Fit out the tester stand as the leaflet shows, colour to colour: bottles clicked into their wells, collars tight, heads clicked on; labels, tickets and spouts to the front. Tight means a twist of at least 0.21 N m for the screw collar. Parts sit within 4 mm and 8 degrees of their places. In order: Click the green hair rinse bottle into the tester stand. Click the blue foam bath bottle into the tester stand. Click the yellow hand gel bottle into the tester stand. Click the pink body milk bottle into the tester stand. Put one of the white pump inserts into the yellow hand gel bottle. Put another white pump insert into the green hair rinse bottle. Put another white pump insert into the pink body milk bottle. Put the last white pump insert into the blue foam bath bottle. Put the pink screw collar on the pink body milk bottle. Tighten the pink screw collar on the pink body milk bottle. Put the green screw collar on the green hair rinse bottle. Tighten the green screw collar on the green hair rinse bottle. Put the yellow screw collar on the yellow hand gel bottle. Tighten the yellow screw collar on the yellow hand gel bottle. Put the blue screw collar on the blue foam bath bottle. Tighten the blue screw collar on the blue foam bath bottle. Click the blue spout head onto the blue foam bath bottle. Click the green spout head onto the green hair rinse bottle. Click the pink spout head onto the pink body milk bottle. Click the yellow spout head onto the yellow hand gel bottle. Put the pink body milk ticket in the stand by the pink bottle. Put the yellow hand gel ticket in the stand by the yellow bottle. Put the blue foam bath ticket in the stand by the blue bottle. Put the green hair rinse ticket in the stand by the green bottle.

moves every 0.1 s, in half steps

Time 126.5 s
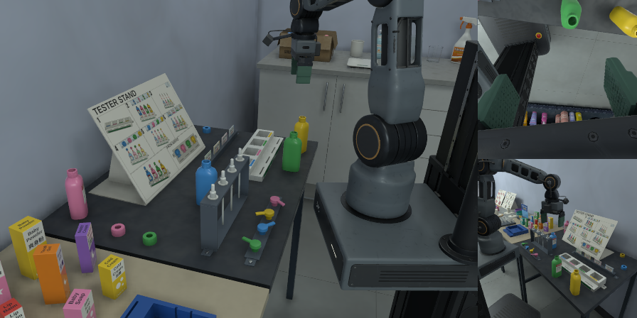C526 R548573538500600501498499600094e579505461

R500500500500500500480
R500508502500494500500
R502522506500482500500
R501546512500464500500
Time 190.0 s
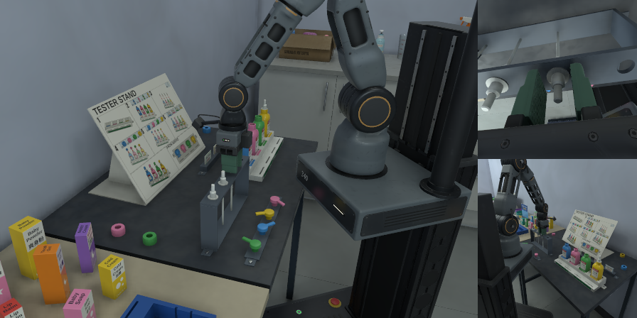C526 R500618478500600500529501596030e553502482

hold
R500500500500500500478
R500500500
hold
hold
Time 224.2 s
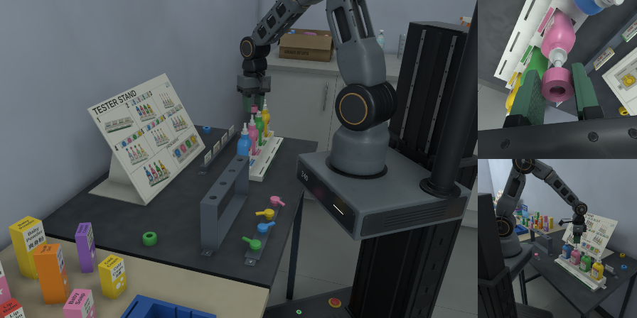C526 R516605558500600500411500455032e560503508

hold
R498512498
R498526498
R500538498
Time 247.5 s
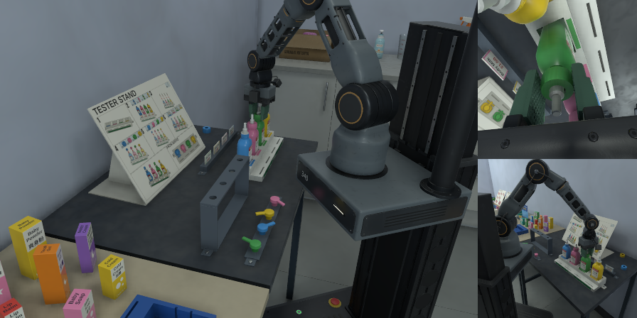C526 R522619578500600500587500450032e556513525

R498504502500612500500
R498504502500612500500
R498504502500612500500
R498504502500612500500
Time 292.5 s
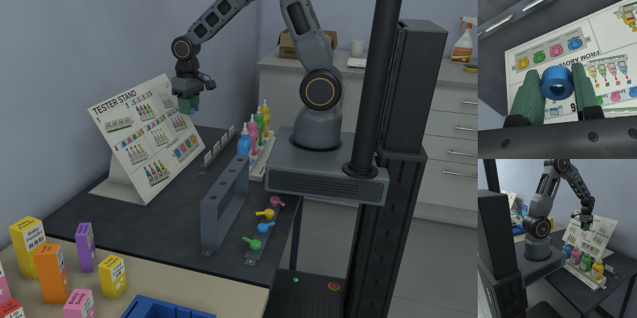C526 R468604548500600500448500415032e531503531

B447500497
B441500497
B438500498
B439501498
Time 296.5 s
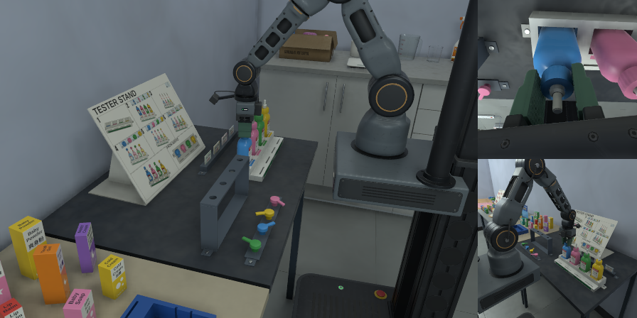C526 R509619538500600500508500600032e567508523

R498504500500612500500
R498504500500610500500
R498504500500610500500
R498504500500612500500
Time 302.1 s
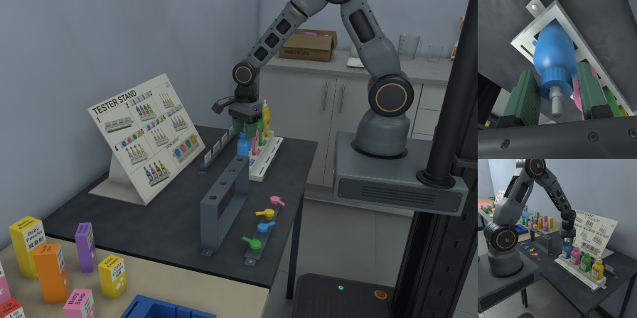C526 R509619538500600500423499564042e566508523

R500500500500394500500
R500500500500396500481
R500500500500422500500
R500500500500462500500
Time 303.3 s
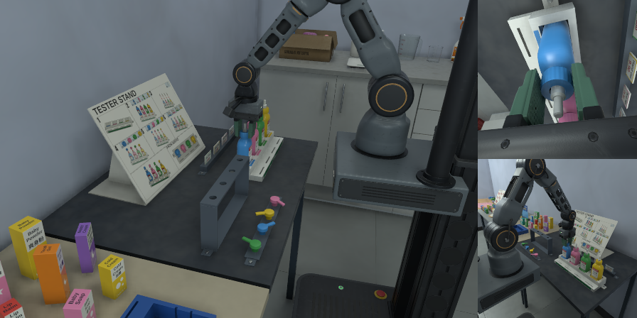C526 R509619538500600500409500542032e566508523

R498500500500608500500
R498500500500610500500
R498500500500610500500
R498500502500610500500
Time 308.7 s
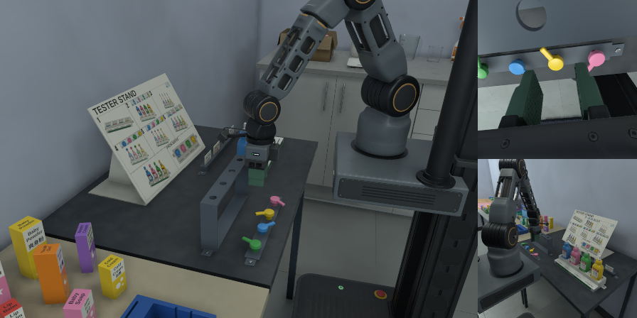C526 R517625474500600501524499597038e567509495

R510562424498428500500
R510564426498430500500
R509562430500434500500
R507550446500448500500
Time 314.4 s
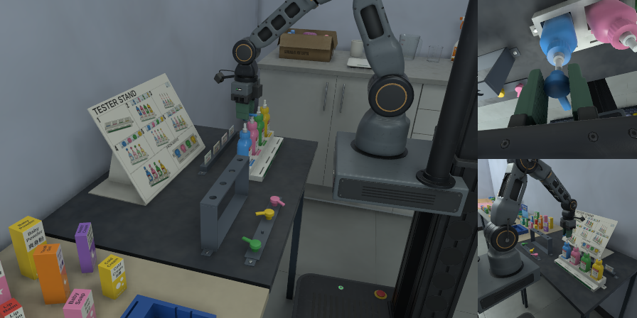C526 R509604538500600500542500591025e575503521

R500508500
R500516500500502498500
R500520500
R500520502
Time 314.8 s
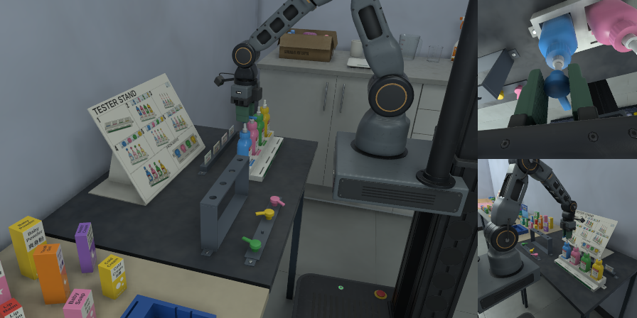C526 R509607538500600500543500590025e573504521

R502520500
R500524500
R500526500500500500500
R500526500
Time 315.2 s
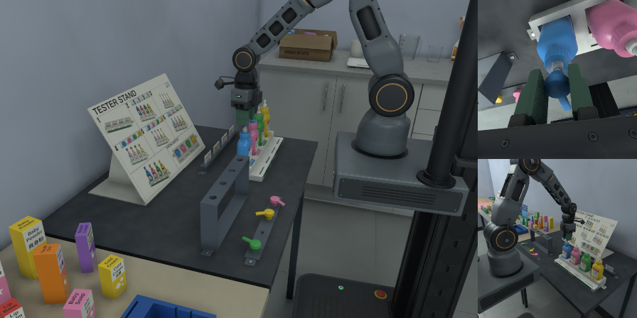C526 R509610538500600500543500590025e571505522

hold
hold
R500508498
R500498498
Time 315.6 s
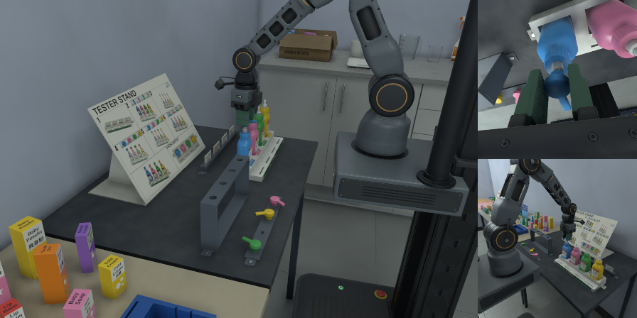C526 R509610538500600500543500590025e572505522

R500496500
hold
hold
R500496500500500500517
hold
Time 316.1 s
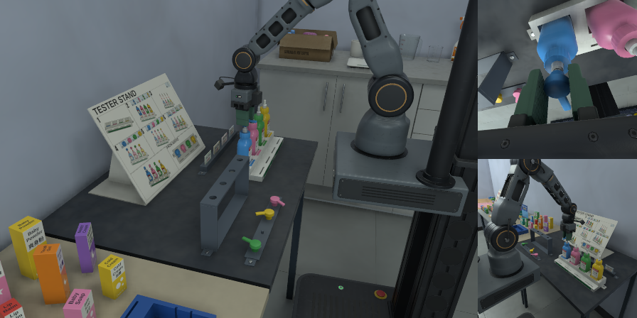C526 R509609538500600500543500590025e572505522

hold
hold
hold
hold
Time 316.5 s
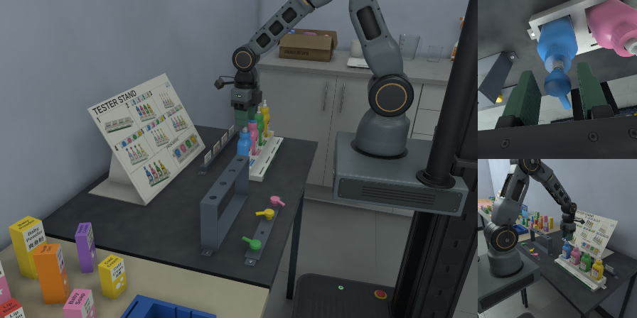C526 R509609538500600500543500590042e572505522

R500490500
R500472500
R500460498500500500496
R500462494
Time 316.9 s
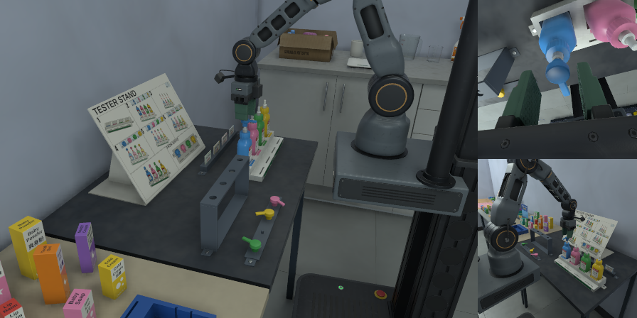C526 R509604538500600500543500590042e575503521

R501476478500502500500
R502492452
R504508424500504500500
R507518402500506500500
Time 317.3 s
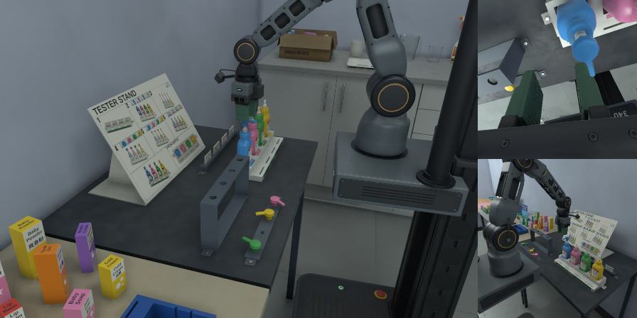C526 R510602526500600500545500589038e577502517

R507524390500508500500
R508528386500506500500
R508530386500506500500
R508530386498506500500
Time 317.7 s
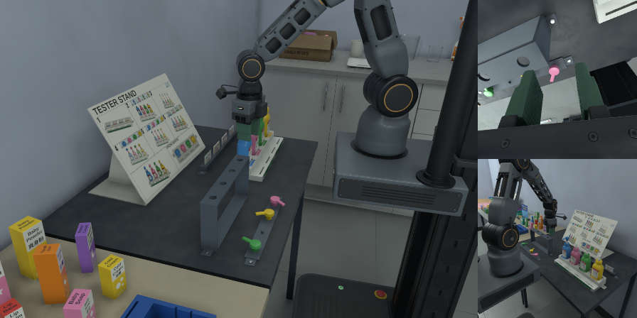C526 R511608502500600501550499587038e575503510

R508532386498508500500
R506536388498508500500
R506540388500506500500
R507544390500506502500
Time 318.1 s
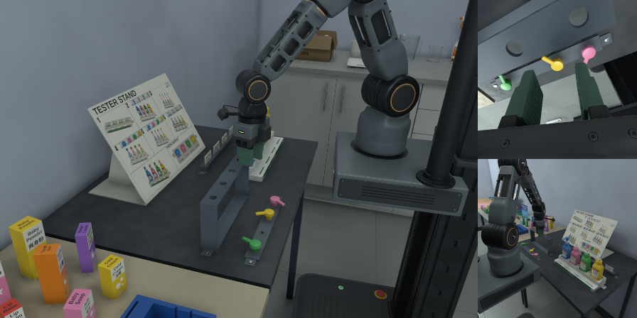C526 R512615479500600501554499584038e570506501

R507550392498506502500
R505556394498506500500
R505560398498506500500
R505564400498506500500
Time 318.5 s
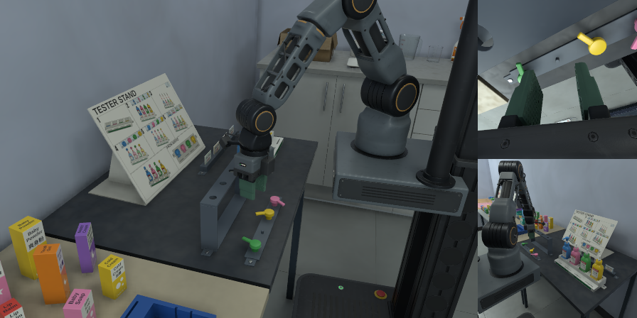C526 R514627457500600501557499582038e564513488

R505566404498506500500
R505568408498506500500
R504560420500506502500
R503546442
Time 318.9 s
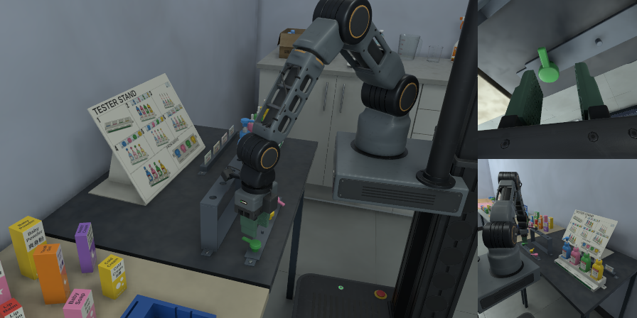C526 R515640439500600501561499579038e558525475

R502528464
R501512486498500500500
hold
hold
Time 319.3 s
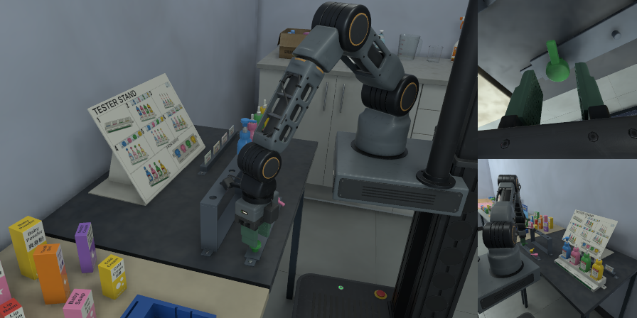C526 R515642437500600500561500579038e558528472

R498500500
R498506500
R500518500
R500528500
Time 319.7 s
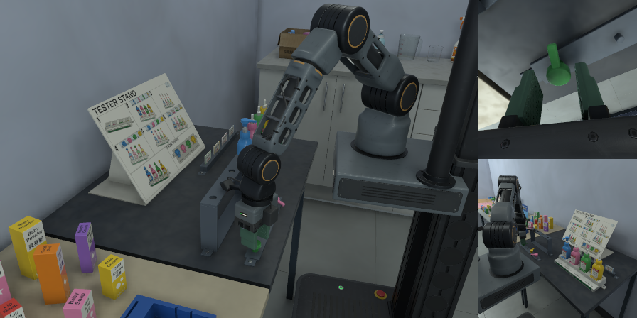C526 R515645437500600500561500579038e557529472

R500530500
R500522502498500500479
R500512502
hold
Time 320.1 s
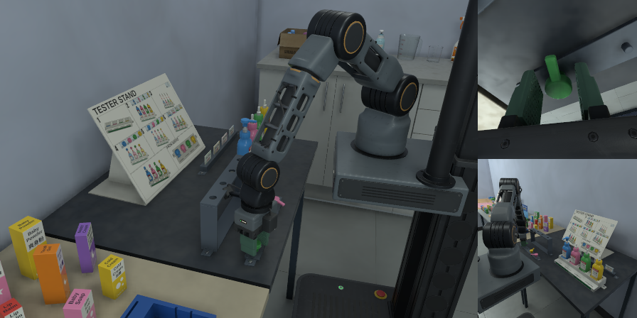C526 R515649437500600499561501579038e555532471

hold
hold
hold
hold
hold
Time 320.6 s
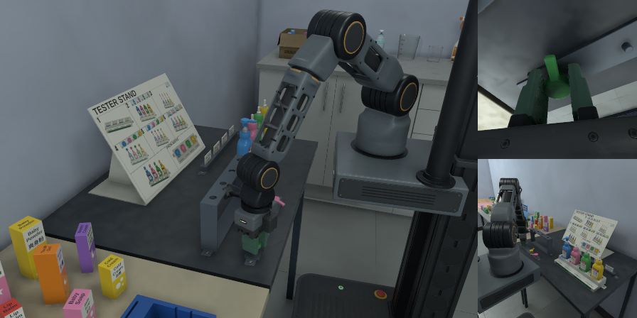C526 R515649437500600499561501579025e555532471

R500490500
R500476502500500500490
R503466510500504500500
R505466524500514500500
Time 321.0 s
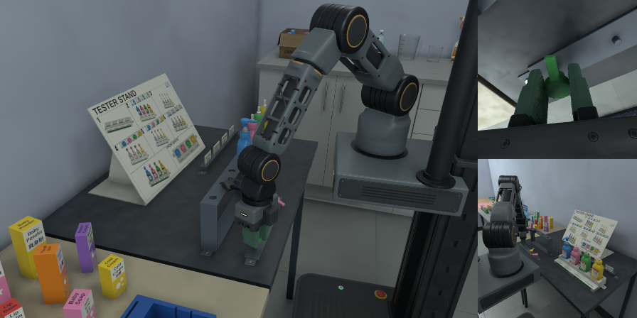C526 R515644438500600499563501578025e557529472

R510466547500528500500
R514462573500542500500
R517458593500552500500
R521456603502558500500
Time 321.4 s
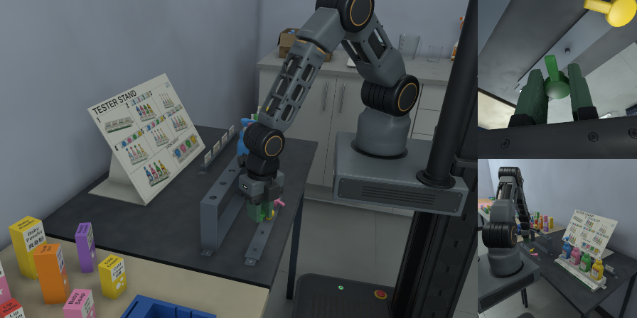C526 R518636454499600499584501555025e560519481

R521456605502560498500
R519454605502560498500
R517454605500560500500
R515454607502560500500
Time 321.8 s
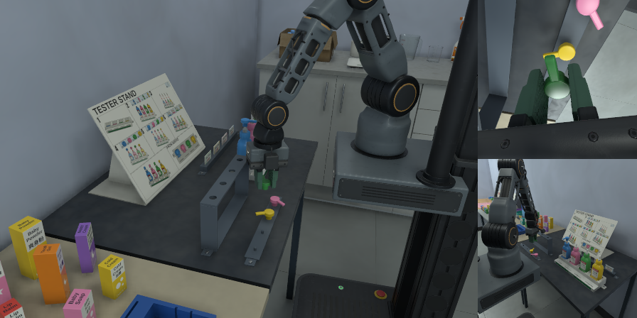C526 R522626476499600499599501514025e567509495

R513454607502560498500
R511454607502560498500
R511454607502562500500
R509454607502562500500
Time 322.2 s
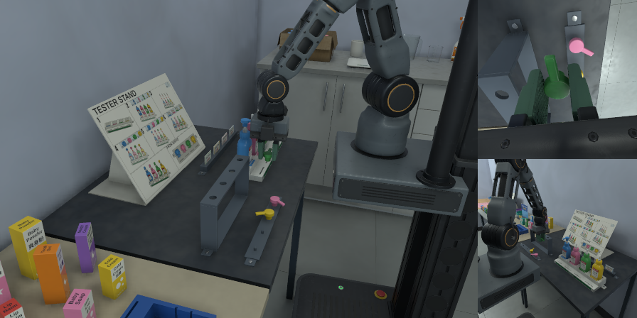C526 R525618495499600499597500476025e577502506

R507454606500560498500
R505454608500560498500
R503456608502560498500
R501458610502562498500
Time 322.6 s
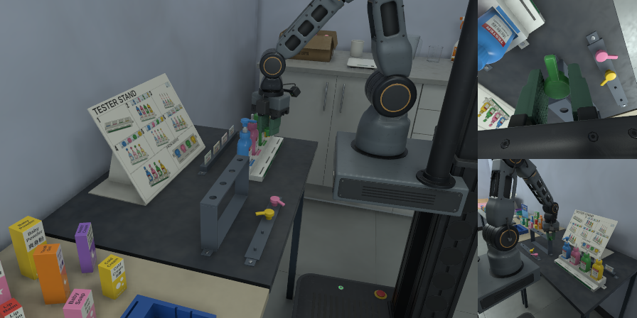C526 R526608517500600499578499437025e586499514

R499466610502562500500
R496478614502564500500
R492488616502564498500
R488496616502566498500
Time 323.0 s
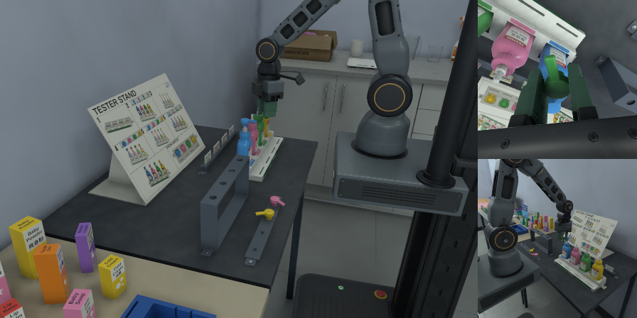C526 R525603543500600499537499407025e587499519

R486500617502566500500
R486502617502566500500
R486502615502562498500
R487502609502560498500
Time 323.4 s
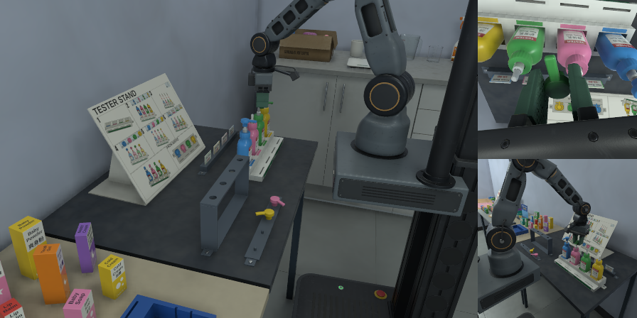C526 R523603567500600499492499400025e581502529

R488504587502548500500
R491506560502532500500
R494506532502518500500
R497502514
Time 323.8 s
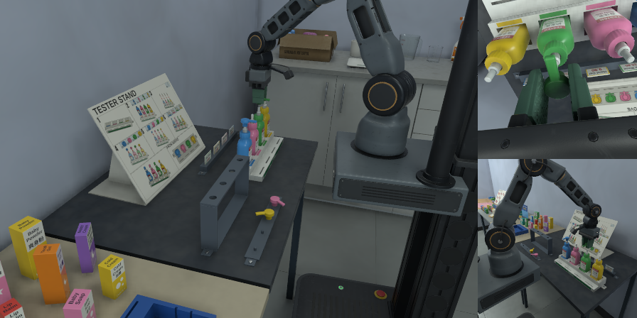C526 R522604578500600500471500404025e577506535

hold
hold
hold
R500510500
R500518502
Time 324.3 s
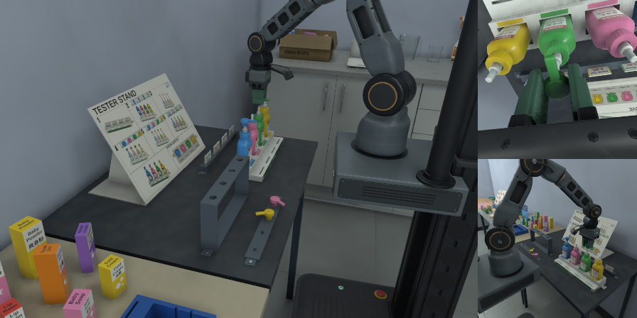C526 R522605578500600500471500404025e577506536

R500522502
R500520502
R500520500
R500524500
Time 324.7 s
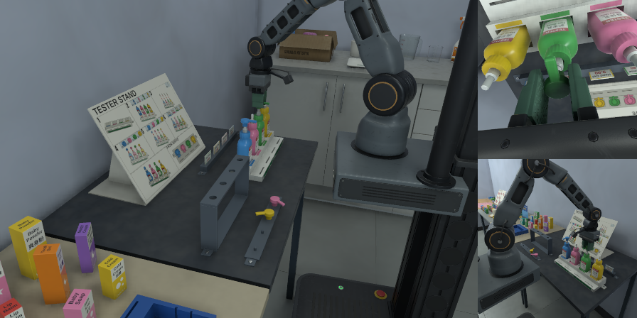C526 R522608578500600500471500404025e575507537

R500526500
R500526500500500500500
R500520500
R500518500
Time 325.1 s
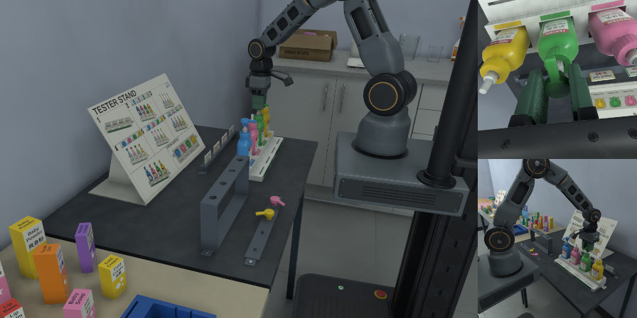C526 R522610578499600501471501404025e574507537

R500508498
R500498498
R500496500
hold
hold
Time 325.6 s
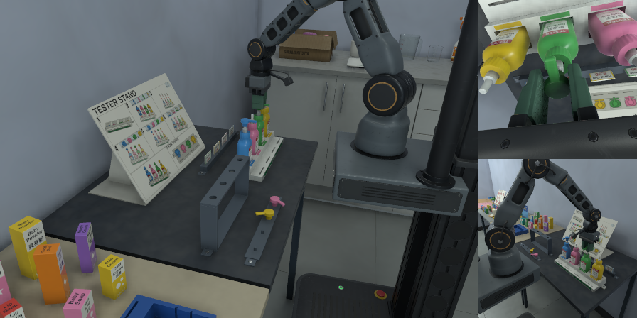C526 R522610578500600500471500404025e575507537

R500496500500500500517
hold
hold
hold
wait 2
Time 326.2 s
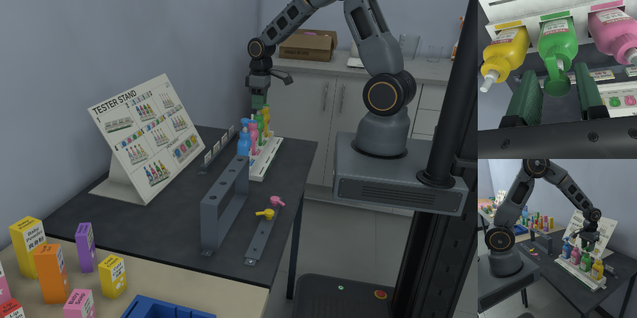C526 R522609578500600501471500404042e575507537

hold
hold
R500492500
R500474500
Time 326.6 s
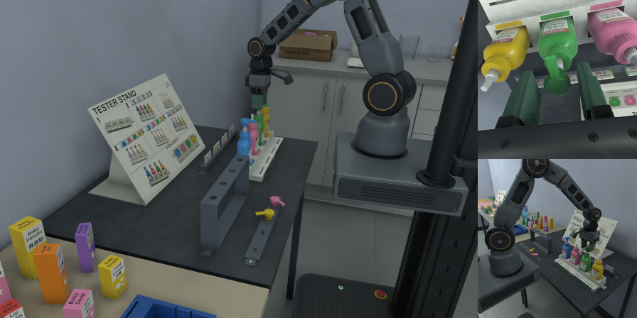C526 R522608578500600500471500404042e575507537

R500460498500498500496
R502460494500496500500
R507474480500486500500
R514492463500468500500
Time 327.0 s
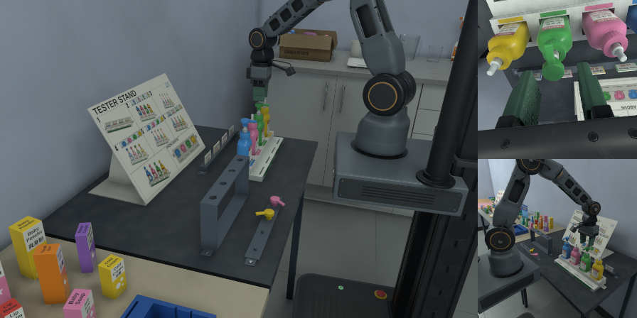C526 R523601576500600501478501402042e579504534

R523510439500450500500
R526522419498436500500
R527532407498426500500
R525540405500424500500
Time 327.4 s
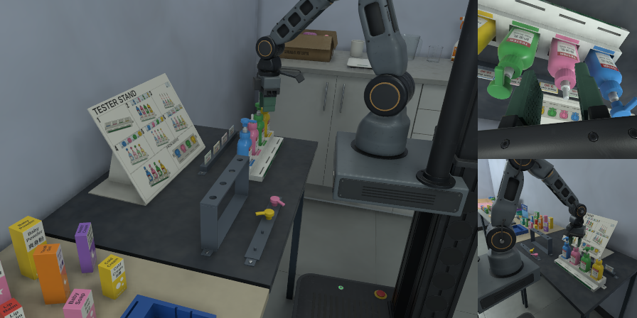C526 R528606559499600500525501403038e583501527

R525546405500424500500
R523548405498424500500
R519548405498422500500
R515548405500424500500
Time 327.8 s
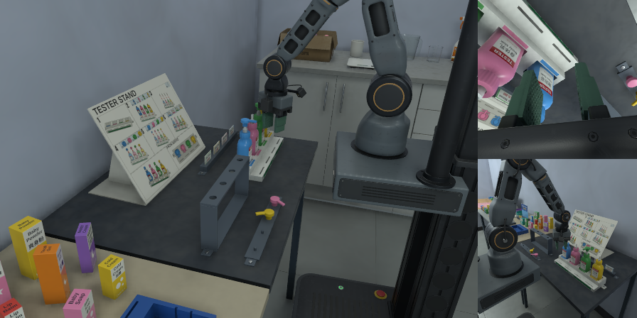C526 R532615541499600500568501426038e583500521

R513550403500424500500
R509550402498424500500
R503550402498422500500
R499548404498422500500
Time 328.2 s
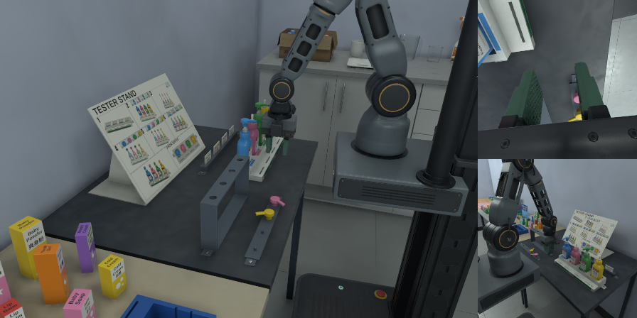C526 R534625521499600501596501473038e576502516

R497548402498424500500
R493550402498424500500
R489550403498424500500
R487548405498428500500
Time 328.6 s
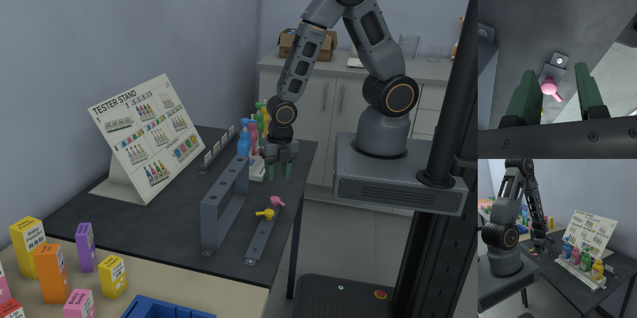C526 R532637498500600500594500535038e566508506

R488540417500438500500
R491530437500454500500
R494518462498472500500
R495508484498488500500
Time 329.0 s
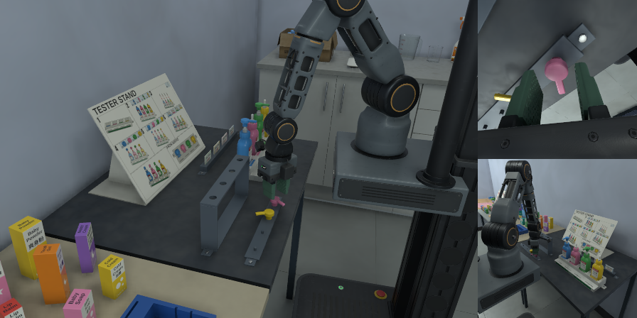C526 R531642487500600500580500560038e560513497

hold
hold
hold
hold
R500512502
